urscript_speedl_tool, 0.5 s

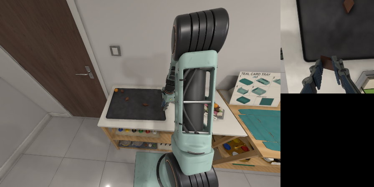R 193 625 439, 1 100 1, -17 0 99, 25. Base. Camera 714, 0 73 68, 100 0 0

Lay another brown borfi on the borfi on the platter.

speedl(in_tool([-0.186, 0.153, -0.019, 0.01, 0.01, 0.16]), a=5)
rq_move(212)
set_base([0.000, 0.000, 0.000])
